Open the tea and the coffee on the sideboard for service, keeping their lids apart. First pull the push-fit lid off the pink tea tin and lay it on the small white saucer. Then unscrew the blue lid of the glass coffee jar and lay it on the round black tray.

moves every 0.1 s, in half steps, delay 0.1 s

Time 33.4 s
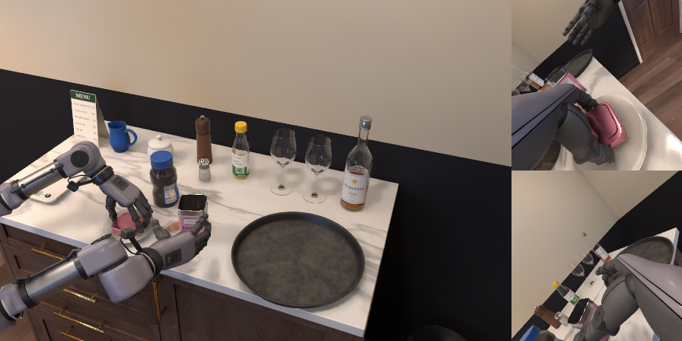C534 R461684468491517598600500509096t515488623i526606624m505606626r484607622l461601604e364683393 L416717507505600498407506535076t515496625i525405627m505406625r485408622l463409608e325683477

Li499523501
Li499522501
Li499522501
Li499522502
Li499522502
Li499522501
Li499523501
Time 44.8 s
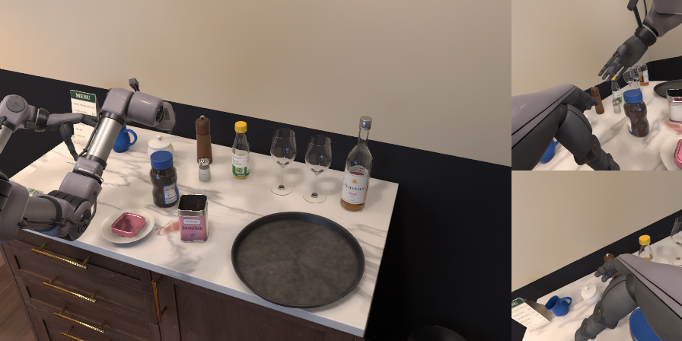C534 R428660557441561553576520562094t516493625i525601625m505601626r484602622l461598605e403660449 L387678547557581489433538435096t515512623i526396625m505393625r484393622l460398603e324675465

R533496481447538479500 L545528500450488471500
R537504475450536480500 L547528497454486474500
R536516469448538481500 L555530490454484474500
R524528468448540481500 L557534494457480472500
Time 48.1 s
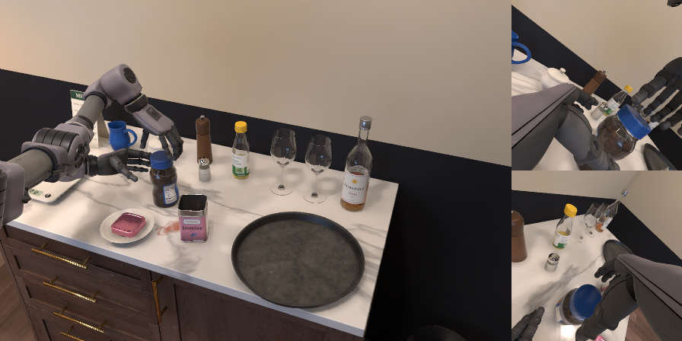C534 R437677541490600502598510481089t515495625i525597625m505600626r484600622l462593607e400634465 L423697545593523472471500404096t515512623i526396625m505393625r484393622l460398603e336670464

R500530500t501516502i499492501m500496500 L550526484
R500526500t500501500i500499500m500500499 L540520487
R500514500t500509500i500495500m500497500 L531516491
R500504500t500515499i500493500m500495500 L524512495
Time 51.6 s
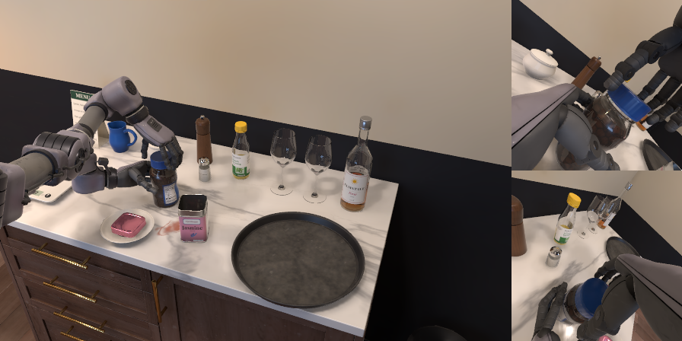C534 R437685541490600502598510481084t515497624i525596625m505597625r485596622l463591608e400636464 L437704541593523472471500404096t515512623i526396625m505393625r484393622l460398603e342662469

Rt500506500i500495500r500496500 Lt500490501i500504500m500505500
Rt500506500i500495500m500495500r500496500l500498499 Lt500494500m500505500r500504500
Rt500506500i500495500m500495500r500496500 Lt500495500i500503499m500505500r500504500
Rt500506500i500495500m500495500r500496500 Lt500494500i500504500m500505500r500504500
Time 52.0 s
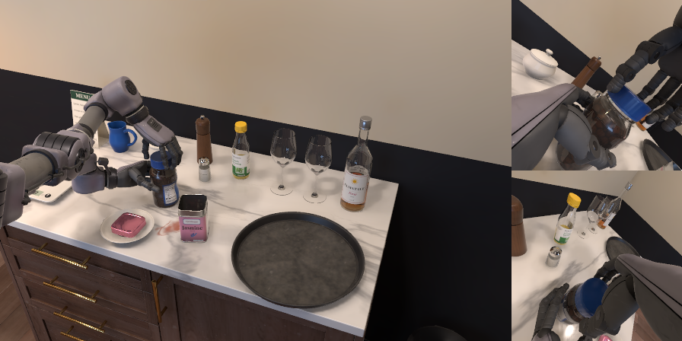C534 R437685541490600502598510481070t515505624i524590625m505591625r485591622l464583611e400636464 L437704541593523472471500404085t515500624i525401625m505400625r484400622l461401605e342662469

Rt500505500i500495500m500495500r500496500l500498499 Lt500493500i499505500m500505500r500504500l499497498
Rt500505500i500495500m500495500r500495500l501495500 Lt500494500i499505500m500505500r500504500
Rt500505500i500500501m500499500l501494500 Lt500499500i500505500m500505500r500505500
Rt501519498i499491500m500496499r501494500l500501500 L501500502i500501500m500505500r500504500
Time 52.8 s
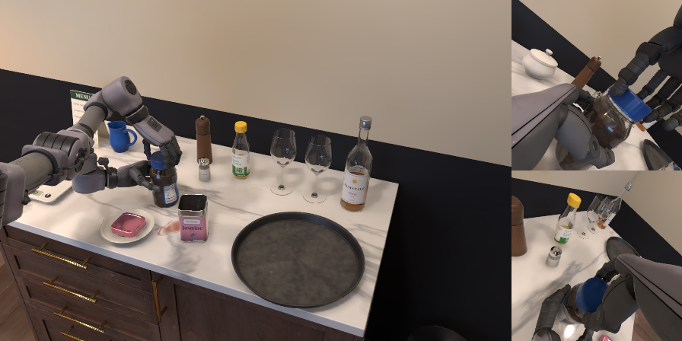C534 R437685541490600502598510481058t514514624i524586626m505587625r486581622l465582609e400636464 L437704541593523472471500404073t515497624i525407625m505411625r485410622l460399603e343661470

Lt502467497i499517500m500507499r500503500l504517507
Lt504449488i498527498m500512498r500506500l503516506
Lt504446485i498528498m500515498r500507500l501506502
Lt505446484i498529497m500516498r501508500
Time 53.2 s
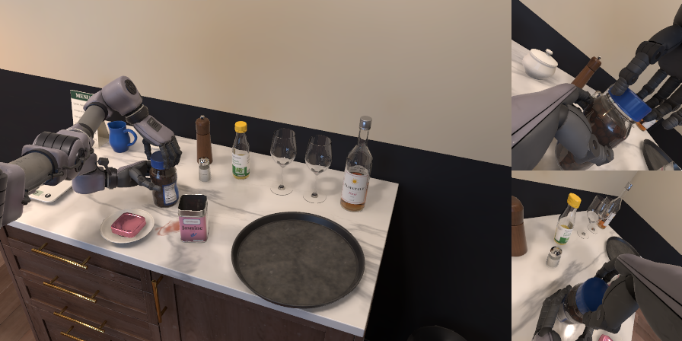C534 R437684541490600502598510481057t514514624i524586626m505587626r486579622l465580609e400636464 L437704541593523472471500404068t515493624i524409625m505412625r485411622l464414610e343661470

L500500500l500502500
Li498530497l500502500
Ll500502500
R501502497500490500500
R501502497500474500500 Ll500503501
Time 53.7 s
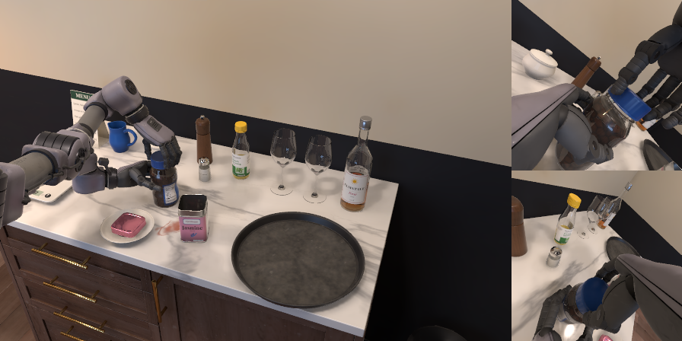C534 R437684541490600502598510481057t514514624i524586626m505587626r486579622l465580609e400635465 L437704541593524472471500404068t515493624i524409625m505411625r485411622l464414609e343661469

R499500498500454500500
R500500500500436500500
R500500500500424500500
R500500500500418500500t497549481m500483496 Li498530497l499502500
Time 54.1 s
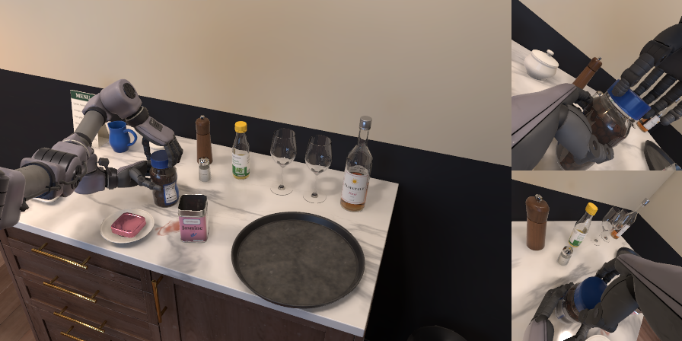C534 R437684541490599499599510510057t522514624i524586626m505585626r486579622l465580609e398645460 L437704541593524474473500404068t516493625i525409625m505411625r485411622l464414610e343662469

R499500498500416500500
R499500498501416502500
R501500497501416502500
R501500497500418500500 Lt504447484i498530497l500503501
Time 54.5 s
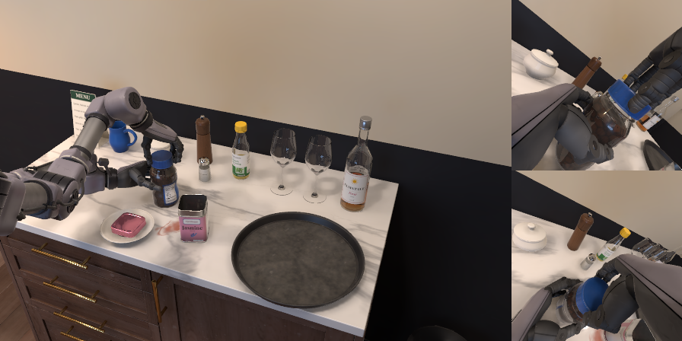C534 R437684540492600493577510563057t514515624i524586626m505587625r486579622l465580609e397655453 L437704541593524473472500404067t515493624i524409625m505411625r485411622l464414609e343662469

R501500497500418500500
R501500497498418501500
R501500497498418501500 Li498530497l499502500
R501500497499418503500
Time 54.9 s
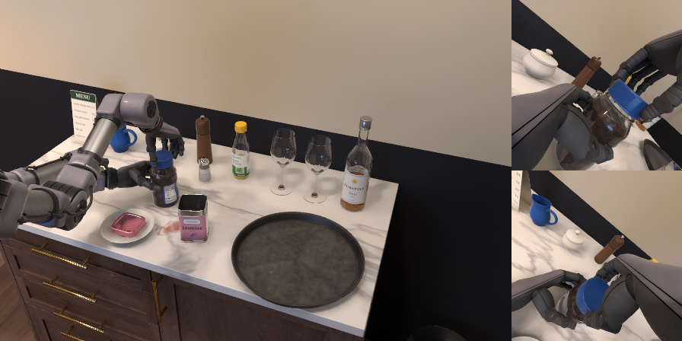C534 R437684540498600491528509596057t513515624i524586626m505588625r486579622l465580609e402658451 L437704541593524472471500404068t515493624i524409625m505411625r485411622l464414610e343661469

R503500496499418503500t508548482m500479496
R504500498498418501500 Li498530497l499503501
R502500499498418501500 Li498530497l499503501
R501500497498420501500 Li498530497l499503501
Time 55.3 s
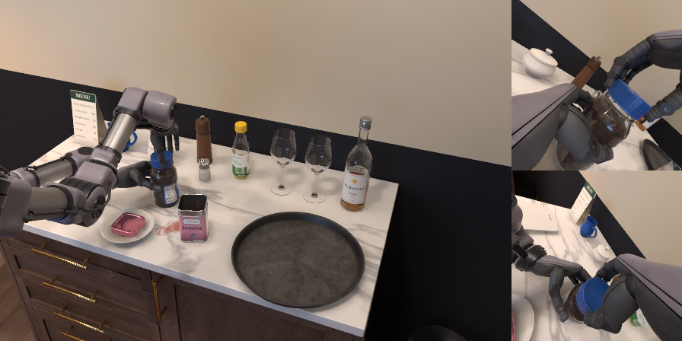C534 R437684540504600491470509595057t513515624i524586626m505588625r486579622l465580609e412655453 L437704541593523472471500404068t515493624i524409625m505411625r485411622l464414609e343661469

R501500497498422501500 Li498530497l499502500
R501500497496426502500 Li498530497l499501500
R501500497496438502500 Li498530497l499502500
R501500497498452501500 Li498530497l499503500
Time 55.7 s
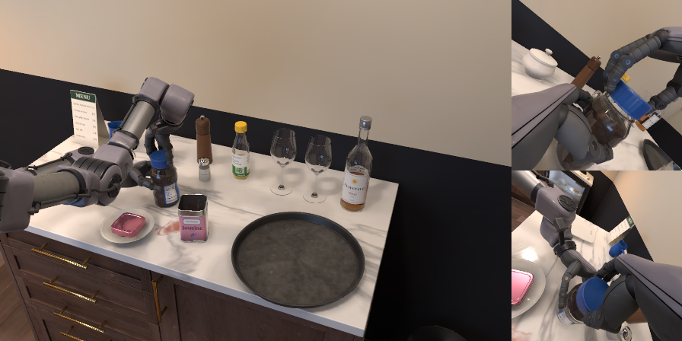C534 R438684540508600494424510564057t513515624i524586626m505588625r486579622l465580609e421644458 L437704541593523472471500404068t514493624i524409625m505411625r485411622l464414609e343661469

R498500496500468500500t509548482 Li498530497l499503501
Li498530497l499503501
Ll499503501
Li498529497l499502500
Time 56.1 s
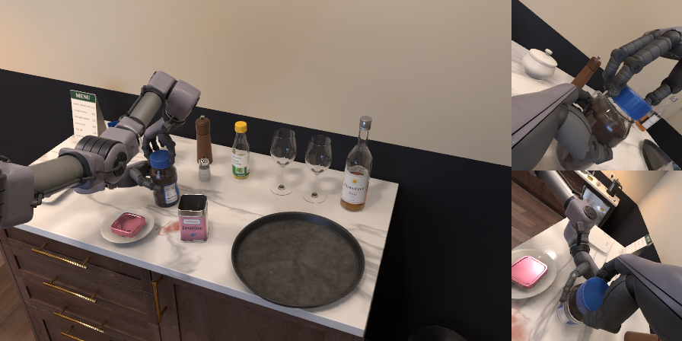C534 R438684540509600497410509544057t514515624i524586626m505588625r486579622l465580609e424636462 L437704541593523472471500404067t514493624i524409625m505411625r485411622l464414609e343661469

Ll499502500
Rt504526495i499483499m500490499 Ll499502500
R499500498t499500500i500499500m500499500 Lt506447484l499503501
Rt500499500i500501500m500501500r500501500l500501500 Ll499504501
Ll499504501
Rt501500500i500501500m500501500r500502500l500502500 Lt507448484l498503500
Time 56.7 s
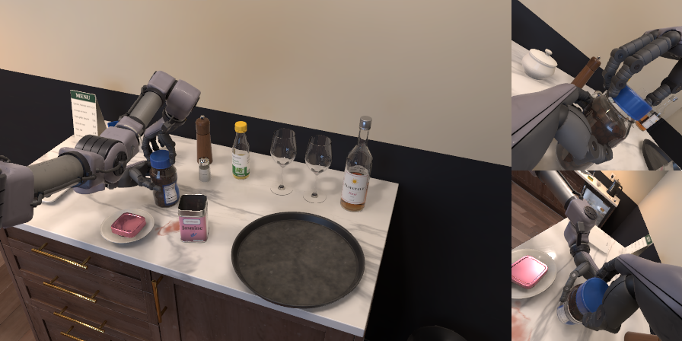C534 R438684540509600497410509543061t514512624i524588626m505589625r486579622l465580609e424635462 L437704541593523472471501404067t514493624i524409625m505411625r485411622l464414609e343661469

Rr500502500l500502500 Li498530497l498502500
Rt501496499i500504500m500504500r499506500l499505500 Li498530497l498503500
Rt501492500i501508500m500508500r499510500l499506500 Li498530497l498503501
R500500500498510501500t501488500i501511500m500512500r499512500l499507500 Li498530497m500517497l498504501
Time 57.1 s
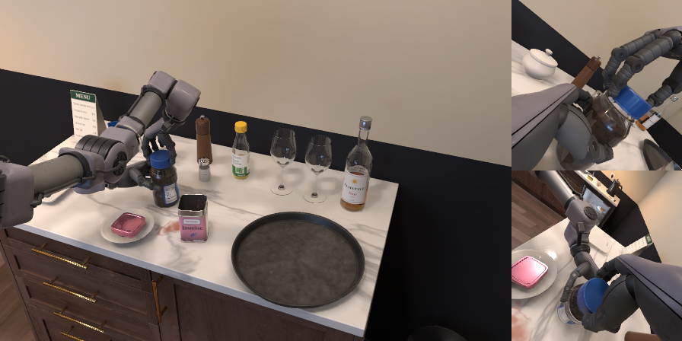C534 R438684540509600496411510544064t514512624i524590626m505591626r486582622l464583609e424636462 L437704541593524472471500404067t515493624i525409625m505411625r485411622l464414609e343661470

R500500500498530501500t500488500i501510499r499510500l499506499 Li498530497l498503501
R498502501500556500500i500505500m500505500l499505499 Li498530497l498502500
R498502501500578500500t500497500i500501500m500500499l499505498 Li498530497l498502500
R498502501500590500500i500498500m500498499 Li498530497l498502500
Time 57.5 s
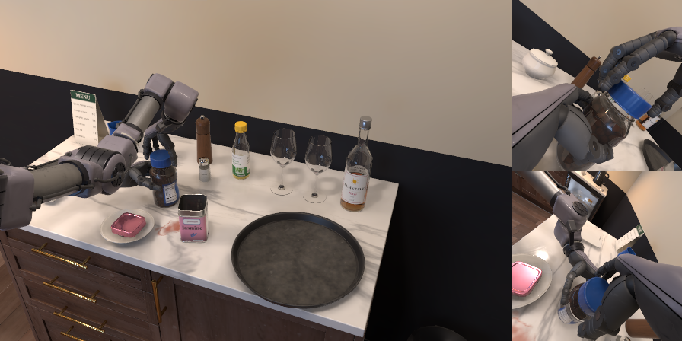C534 R438684540508600494422510562089t515498624i526602625m505602626r485595622l463591608e421643459 L437704541593523472471500404067t515493624i525409625m505411625r485411622l464415609e343661470

R498500501500600500500i500497500m500497500 Lt505448484i498530497l498503500
R498500501500604500500i500498500m500497500 Li498530497l498503500
R498500501499602498500i500498500m500497500 Li498530497l498503500
R499500503499602498500i500498500m500497500 Li498530497l498501500
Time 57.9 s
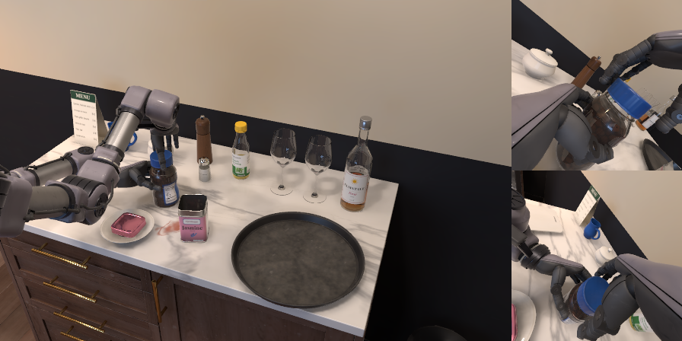C534 R437684540501600490481510598087t515498624i525599625m505600625r485596622l462592608e411656452 L437704541593523472471500404067t515493624i525409625m505412625r485411622l464415609e343661470

R499500503499602498500i500497500m500497500 Li498530497l498500500
R499500503499600498500i500497500 Li498530497l498500500
R499500503499592498500i500498500 Li498530497l498501501
R499500503499578498500 Li498530497l498502501
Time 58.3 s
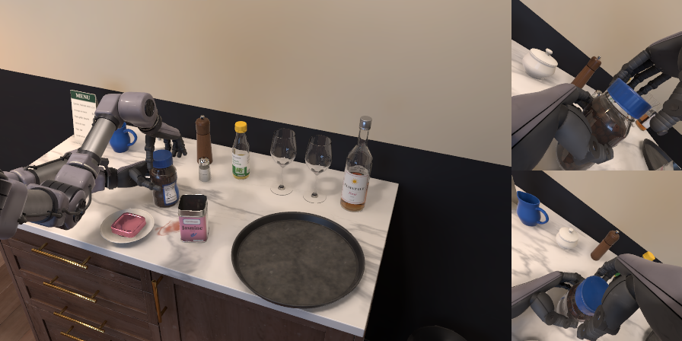C534 R437684540494599492552510585083t515498624i525596626m505596625r485596622l462593608e399658451 L437704541593523472471500404067t515493624i525409625m505411625r485411622l464414609e343661470

R499500503499560498500 Li498530497l498503501
R499500503499538498500 Li498530497l498503500
Li498530497l497503500
R500500500500504500500 Li498530497l497503500
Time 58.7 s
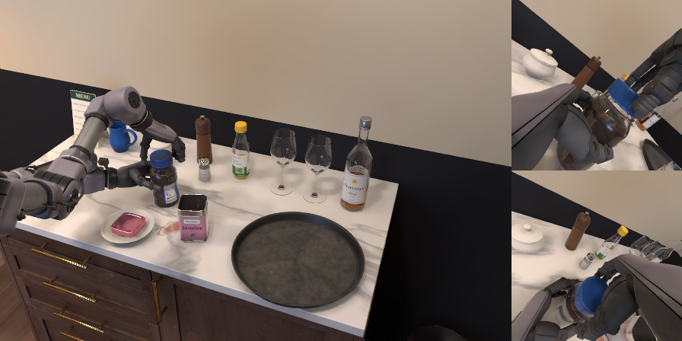C534 R437684540492600495584510553082t515498624i525595626m505596625r485596622l462593608e396653454 L437704541593523472471500404067t515493624i525409625m505412625r485411622l464415609e343661470

Li498530497l497502500
Li498530497l497501500
Rt500504500i500497500m500496500r500498500l501496501 Li498530497l497501500
Rt500506500i500496500m500495500r500496500l501495502 Lt504448485i498530497l497501500
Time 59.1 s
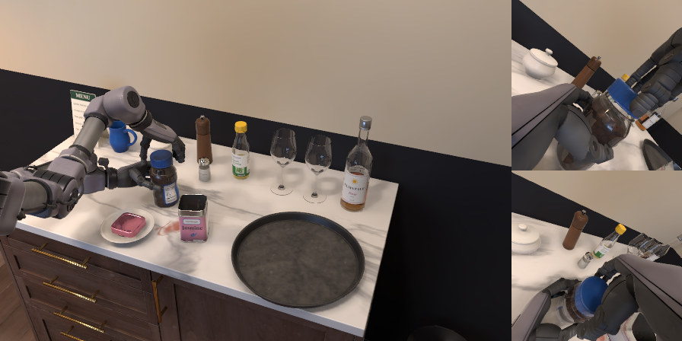C534 R437684540491600495585510551082t515498624i525595626m505596625r485596622l462593608e396653454 L437704541593523472471500404067t515493624i525409625m505411625r485411622l464415609e343661470

Ri500496500m500495500l501495501 Li498530497l497501500
Rt500505500i500496500m500495500r500496500l501496500 Li498530497l497501501
Rt500505500i500496500m500495500r500496500 Li498530497l497501501
Rt500505500i500496500m500495500r500496500l501496500 Li498530497l497503501
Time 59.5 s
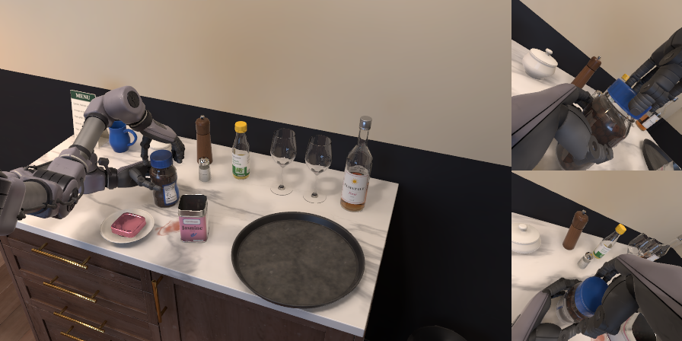C534 R437684540491600495585510551070t515505624i524590626m505589625r485591622l464585610e396653454 L437704541593523472471500404067t515493624i525409625m505411625r485411622l464414609e343661470

Rt500505500i500495500m500495500r500496500l501496500 Li498530497l497504501
Rt500505500i500501500m500501500r500496500l501496500 Li498530497l497503500
Rt500505500m500501500r500495500l501496500 Li498529497l497503500
Rt500508500i500495500m500497500r500495500l500501500 Li498530497l497503500
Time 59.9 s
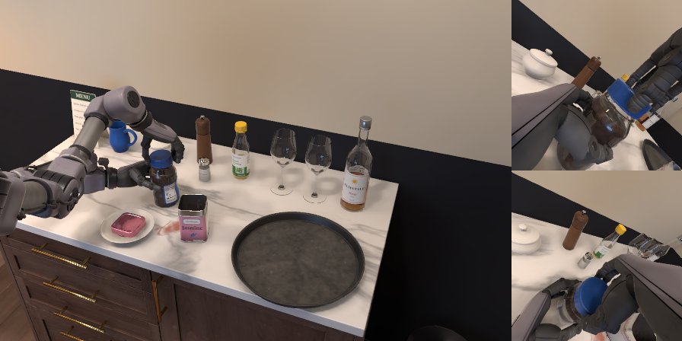C534 R437684540492600495585510551063t515510624i524588625m505587625r486586622l465580610e396653455 L437704541593523472471500404067t514493624i525409625m505411625r485411622l464415609e343661470

Rt502527496i499484499m500490499 Li498530497l497503500
Rt504544488i498473497m500484498 Li498530497l497502500
R500500500500490500500t505549483i498471496m500483497 Lt506448484i498530497l497502500
R500500500500474500500t505549482i498469495m500480496r500499500 Li498530497l497501500
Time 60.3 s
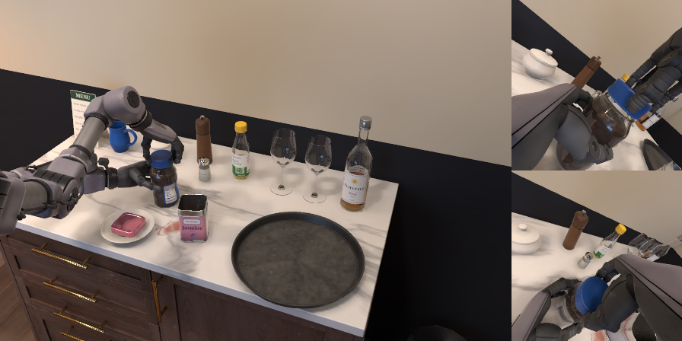C534 R437684540492600495585510552058t515514624i524587625m505587625r486582622l465581610e396653454 L437704541593523472471500404067t514493624i525409625m505411625r485411622l464415609e343661470

R500500500500458500500i497468495m500479496r500497500l500498500 Li498530497l497501500
R500500500500442500500 Li498530497l497501501
R500500500500432500500 Li498530497l497501501
R500500500500426500500 Li498530497l497502501
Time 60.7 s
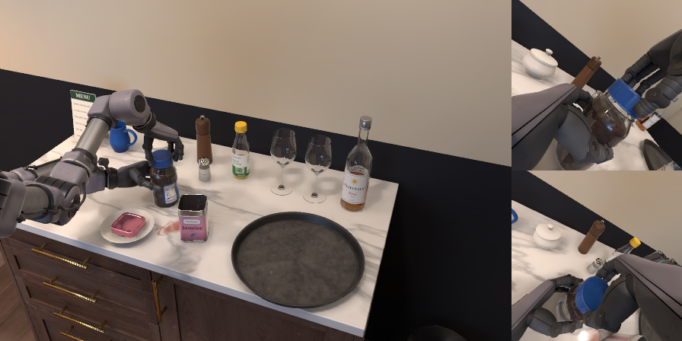C534 R437684540494600492562510578058t514515624i524587625m505587625r486579622l465580610e397656452 L437704541593524472471500404067t515493624i525409625m505411625r485411622l464414609e343661470

R501500497500424500500 Li498530497l497504501
R501500497500424500500 Li498530497l496504500
R501500497500424500500 Li498529497l496503500
R499500498499424503500 Li498529497l496503500
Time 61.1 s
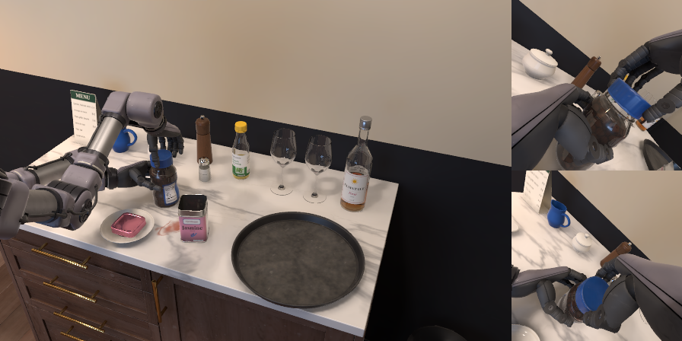C534 R437684540499600490512510599058t514515624i524588625m505588625r486579622l465579610e404658451 L437704541593523472471500404067t515493624i524409625m505412625r485411622l464415609e343661469

R499500498499424503500 Li498529497l496502500
R500500500500424500500t508548482 Li498529497m500516498l496502500
R501500497500422500500 Li498529497l496502500
R501500497498422501500 Li498529497l496501500
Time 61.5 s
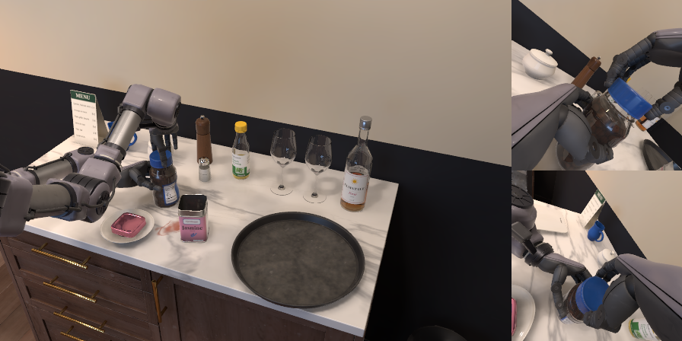C534 R437684540505600491458510590058t513515624i524588625m505588625r486579622l465579610e413654453 L437704541593523472471501404067t515493624i524410625m505412625r485411622l464415609e343662469

R501500497498426501500 Li498529497l496501500
R499498498498432501500 Li498529497l496501500
R499494498498442501500 Li498528497l496501501
R499492498498456501500 Li498529497l496502501
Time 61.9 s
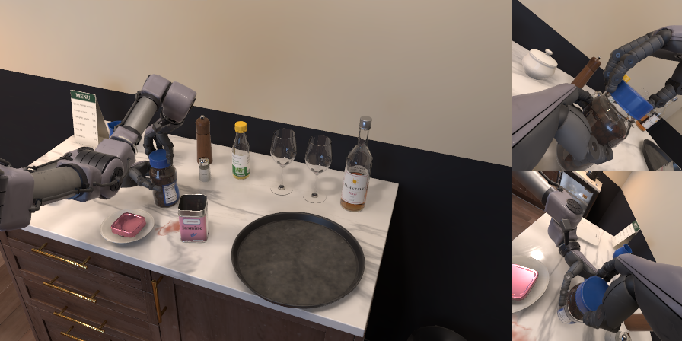C534 R438683540509599494419510558058t514515624i524588625m505588625r486579622l465579610e421643459 L437704541593523472471501404067t514493624i524410625m505412625r485411622l464414608e343662469

R501490497500474500500 Li498529497l496503501
R499490498500488500500 Li498529497l496505501
R499492498 Li498529497l496504500
Li498529497l495504500
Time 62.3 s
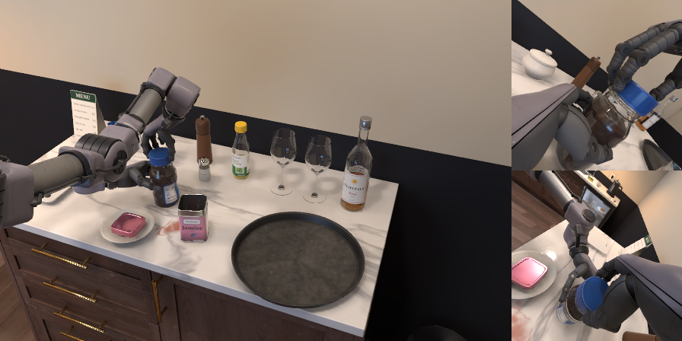C534 R438681540509600496410510543058t514515624i524588625m505588625r486579622l465579610e424635462 L437704541593523472471501404067t514493624i524410625m505412625r485411622l464415609e343662469

Rt509548481i497467494 Li498529497l495504500
Li498529497l495501500
Lt507447484i498529497l495501500
R499498498 Lt503472496i499515500m500508499r500504500l498500500
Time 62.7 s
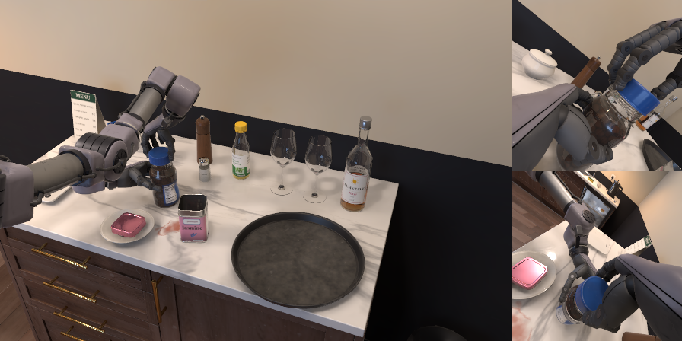C534 R438681540509600496410510543058t515515624i524588625m505588625r486579622l465579610e424634462 L437704541593523472471501404067t514493624i524410625m505412625r485411622l464414609e343661469

R499492498 Lt501500500i500500501m500501500r500501500l500501500
R499490498 Lt500501500i500499500m500499500r500499500l500501500
R499488498 L498500501l500499500
R500488500 L498500501t500499500i500499500m500499500r500499500l500499500
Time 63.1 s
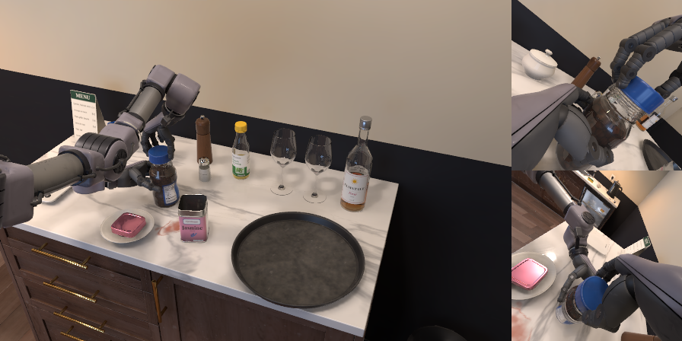C534 R438680540509600496410510543058t516515624i524588625m505587625r486579622l465579610e424634462 L437704541593523472471501404072t514497624i525408626m505411625r485410622l464415608e343661469

R500490500 Lt501499500m500498500r500498500l500498500
R500488500 Lt501503500i500495500m500495500r500495500l499495500
R500488500 L498500501t501507500i501492500m500491500r499492500l499493499
R500490500 Lt501510500i501489499m500490500r499490500l498493498
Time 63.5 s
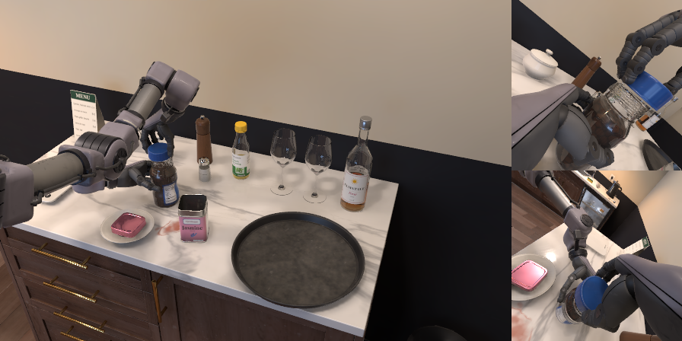C534 R438677540509599496410510543058t517515625i524588625m505587625r486579622l465579610e424634462 L437704541593523472471500404077t514498624i525404626m505407625r485406622l463410608e342661469

R500490500 Lt501509500i501491498m500489500r499489500l499493497
R500490500 Lt500508500i500496499m500492500l498493497
R500492500t505548481 Lt500507499l498493496
R500492500 L498498501
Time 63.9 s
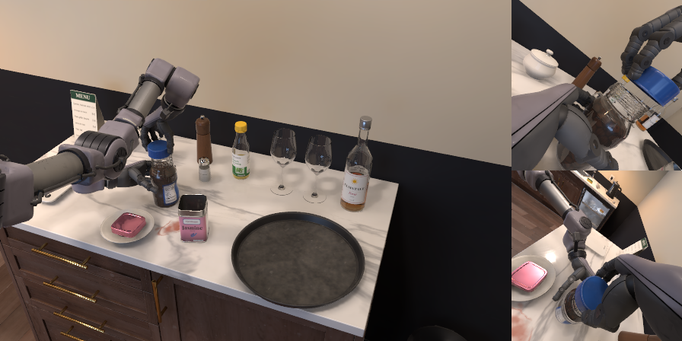C534 R438675540509599496410510543058t517515625i524588625m505587625r486579622l465579610e424633463 L436704541593523472471500404096t515509624i526394624m505395625r484394622l461402605e342662469

R500492500
R501490502 L490494503
R503486501 L473488509
R527480491497508504500 L458482514502500499500
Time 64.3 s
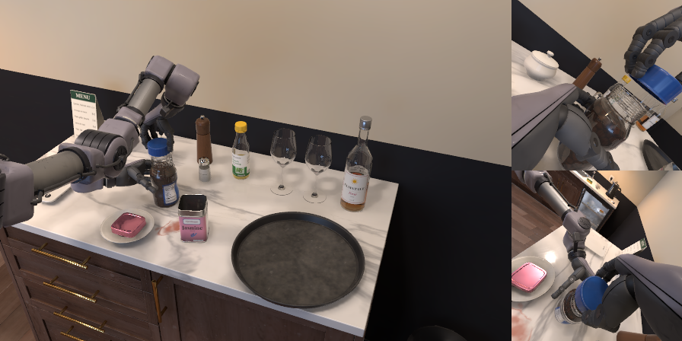C534 R438673540509599496410510543058t516515624i524588625m505587625r486579622l465579610e424633463 L435703542593523472471500404096t515513623i526394624m505394625r484394622l461401605e342662469

R568478475494520505500 L448478517
R606482461492530506500 L453476512
R618490455493536508500t504548481 L462480508
R622504448491540509500 L466484508
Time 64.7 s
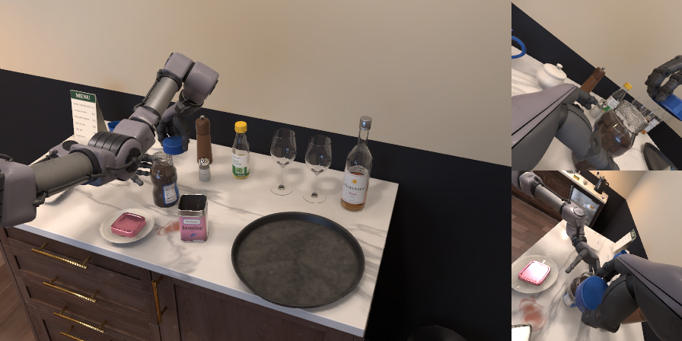C534 R453669534504599491418509557058t516515624i524588625m505587625r486579622l465579610e432632461 L425698545593523472471501404096t515513623i526394624m505394625r484394622l461401605e337668465

R618514446493540508500 L470484508
R614526446494540505500 L472482507500502500500
R610536443495540503500 L470482504500504500500
R606548443496540502500 L473482500500506500500
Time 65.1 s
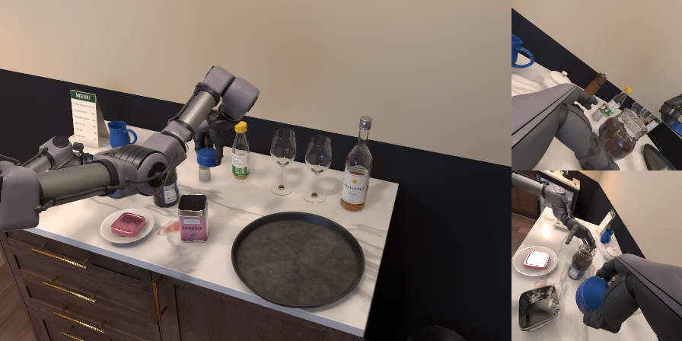C534 R478673522495599486438508578058t513515624i524588625m505588625r486579622l465579610e447635452 L418695546593524471471501404096t515513623i526394624m505394625r484394622l461401605e334671463

R603556442500540500500 L477480498497506499500
R599560444501538497500 L479480497497506499500
R596564441502538495500 L476482496499506498500
R593564440502538495500t508548481 L478486495
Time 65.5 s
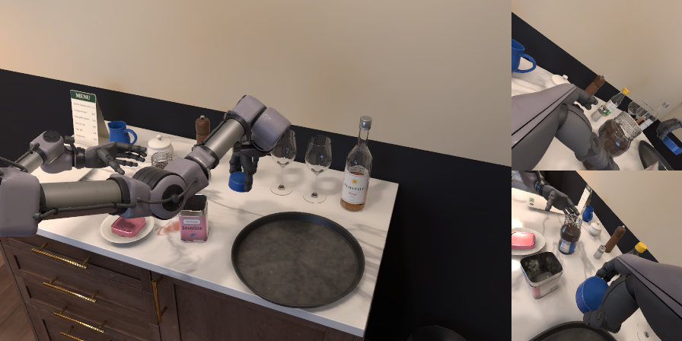C534 R499685510491599487463509592058t513515624i524588625m505588625r486579622l465579610e457641440 L413691546592523467467500406096t515513623i526394624m505394625r484394622l461401605e331673463

R593566436503538492500 L479486493501500497500
R593562431504538491500 L480484492503496496500
R590562429504536489500 L479484493
R584560431504532489500 L478484491502496499500
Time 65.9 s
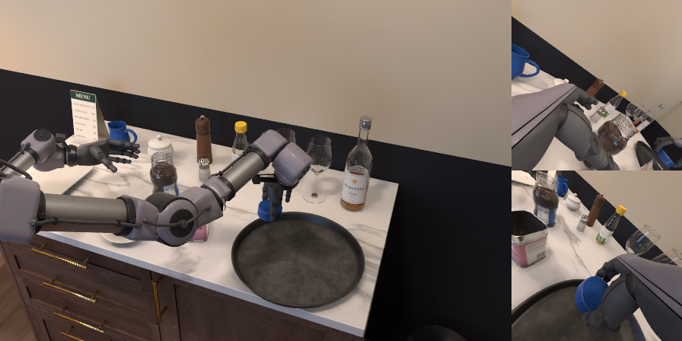C534 R519698496493599491490508599058t515515624i524588625m505587625r486579622l465579610e464647427 L409687544592522468467501406096t515513623i526394624m505394625r484394622l461401605e328675461

R580560436504530489500 L478478491502496499500
R561560447504522489500 L480474487502496499500
R534564470501512493500 L481472489499496503500
R508556494501504497500 L486476494
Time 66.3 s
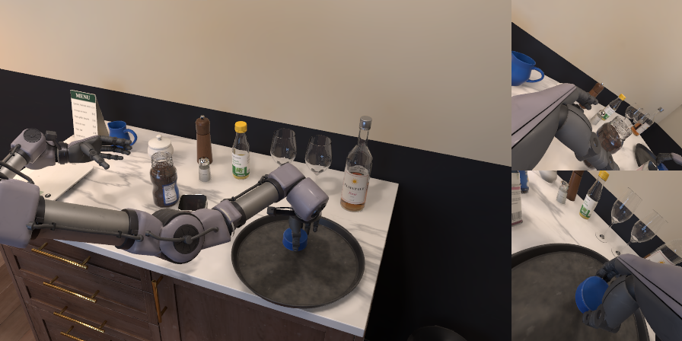C534 R534711483499600494510506599058t515515624i524588625m505587625r486579622l465579610e468649418 L404683542593522471470502405096t515513623i526394624m505394625r484394622l461401605e326678456

R497544504 L492482497499498503500
R496528502
R497512499 L501498497
hold
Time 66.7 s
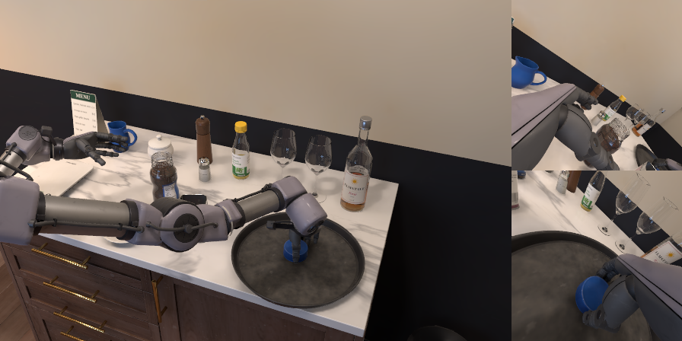C534 R534719483499600495511506599058t515515624i524588625m505587625r486579622l465579610e467646423 L402680542593524473472501404096t515513623i526394624m505394625r484394622l461401605e326679454

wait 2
R499502498t503526494i499483499m500489498
R499500498t499500500i500499500m500499500
Rt500499500i500501500m500501500r500501500l500501500
R500498500
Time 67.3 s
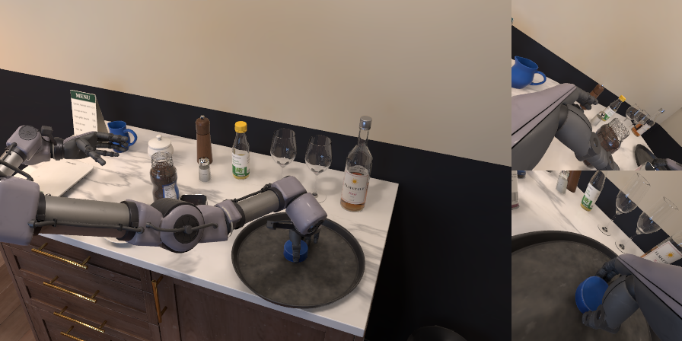C534 R534719483499600494511506599059t515514624i524588625m505588625r486579622l465579610e467646422 L403680542593523472471501404096t515513623i526394624m505394625r484394622l461401605e326679454

Rt501501500i500501500m500501500r500502500l500502500
R501496502t501501500i500501500m500501500r500502500l500502500
R500494500t500497499i500505500m500505500r499506500l499505500
R501488502t500492500i501509500m500509500r499509500l499505500
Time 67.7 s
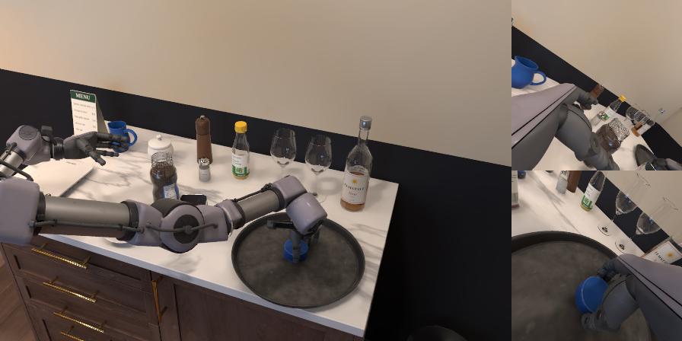C534 R534718483499600494510506599063t515512624i524590625m505590625r486581622l465581610e467646422 L403680542593523472471501404096t515513623i526394624m505394625r484394622l461401605e326679454

R503476501t500486500i501511500m500510500r499511500l499507499
R504460503t500486500i501507500m500510500r499511500l498507498
R501438497t500488500i501507499m500509500r499511500l498509497
R499422489t500490500r499511500l498509496
